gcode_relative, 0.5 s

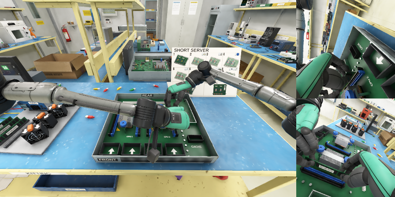R 556 -110 71, -26 18 -95, 5 98 17, 0, tips 16 39 124, 24 53 125, 5 53 126, -10 40 59, -21 40 54. L 448 -109 69, 55 -8 -83, 3 100 -7, 0, tips 15 -41 124, 24 -54 126, 6 -54 125, -10 -43 55, -22 -42 51. Base. Camera 158 0 433, 79 0 -61, 0 -100 0

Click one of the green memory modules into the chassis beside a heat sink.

T1 G91 G1 X0.4 Y-0.1 Z-7.9 A0.0 B0.5 C-0.5 S0.0
T1 M100 (thumb) 0.6 1.9 -1.8
T1 M100 (index) -0.7 -0.6 0.1
T1 M100 (middle) 0.2 -1.2 -0.7
T1 M100 (ring) -0.8 1.7 -2.2
T1 M100 (little) -0.2 1.2 -1.8
T2 G91 G1 X0.1 Y-0.1 Z-7.9 A0.0 B0.5 C0.0 S0.0
